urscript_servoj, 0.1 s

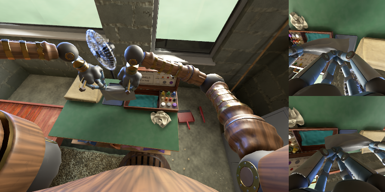R joints 16 63 -77 116 63 -99 45, 528 142 1126, 10 23 -97, 68 69 24, 0, tips 0 -9 181, 9 1 183, -3 7 182, -16 1 181. L joints 73 107 -109 129 96 -51 5, 529 306 1122, 9 -23 -97, -69 69 -23, 0, tips 0 11 181, 10 1 182, -1 -8 183, -14 -2 179. Torso joints 478. Camera 104 7 1708, 53 4 -85, 7 -100 0
servoj([0.2817, 1.0942, -1.3502, 2.0286, 1.0931, -1.7282, 0.7893]) # right
rq_move(255) # right
set_thumb([0.000, -0.009, 0.181]) # right
set_index([0.009, 0.001, 0.183]) # right
set_middle([-0.003, 0.007, 0.182]) # right
set_ring([-0.016, 0.001, 0.181]) # right
servoj([1.2781, 1.8637, -1.9023, 2.2578, 1.6834, -0.8937, 0.0822]) # left
rq_move(255) # left
set_thumb([0.000, 0.011, 0.181]) # left
set_index([0.010, 0.001, 0.182]) # left
set_middle([-0.001, -0.008, 0.183]) # left
set_ring([-0.014, -0.002, 0.179]) # left
set_torso([0.478])

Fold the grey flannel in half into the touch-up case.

servoj([0.3478, 1.1107, -1.3654, 2.0480, 1.1124, -1.7219, 0.7536]) # right
set_thumb([0.000, 0.007, 0.171]) # right
set_index([-0.017, 0.000, 0.169]) # right
set_middle([0.000, -0.016, 0.169]) # right
set_ring([0.006, 0.000, 0.168]) # right
servoj([1.2079, 1.8672, -1.8994, 2.2584, 1.6444, -0.8875, 0.1727]) # left
set_thumb([0.000, -0.006, 0.172]) # left
set_index([-0.013, 0.000, 0.168]) # left
set_middle([0.000, 0.017, 0.170]) # left
set_ring([0.004, 0.000, 0.169]) # left
